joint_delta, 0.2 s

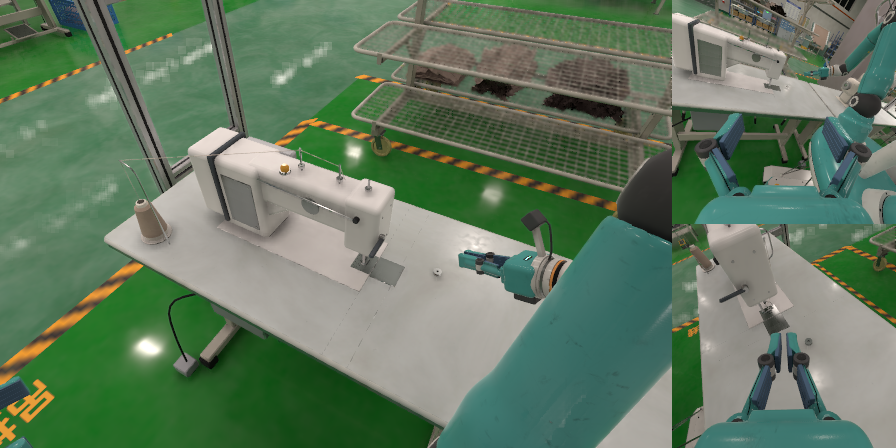R joints 98 5 129 77 67 38, 220 -547 830, 87 -9 -48, -19 -97 -16, 6. L joints 9 28 107 60 81 65, 447 66 938, -10 -99 -13, -94 5 33, 96. Torso joints 378. Camera 115 -60 1357, 47 -52 -71, -74 -67 0

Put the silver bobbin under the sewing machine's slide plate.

R409511483483384505494 L500501499500501500500
